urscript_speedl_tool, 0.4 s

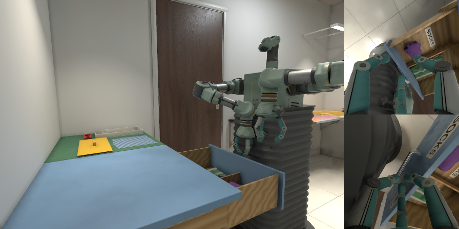R 391 325 934, -3 100 -1, -90 -3 -43, 14, tips 0 -15 147, 13 7 147, -13 8 146. L 389 184 713, -3 100 -1, -90 -3 -44, 60, tips 0 38 147, 33 -19 147, -33 -19 147. Base. Camera 1104, 0 11 99, 100 2 0

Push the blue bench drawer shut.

speedl(in_tool([0.000, 0.132, 0.076, -0.27, 0.00, 0.00]), a=5) # right
rq_move(230) # right
set_thumb([0.000, 0.000, 0.000]) # right
set_index([0.000, 0.000, 0.000]) # right
set_middle([0.000, 0.000, 0.000]) # right
speedl(in_tool([-0.001, -0.002, -0.001, 0.00, 0.00, 0.00]), a=5) # left
rq_move(147) # left
set_thumb([0.000, 0.000, 0.000]) # left
set_index([0.000, 0.000, 0.000]) # left
set_middle([0.000, 0.000, 0.000]) # left
set_base([-0.001, 0.000, 0.000])
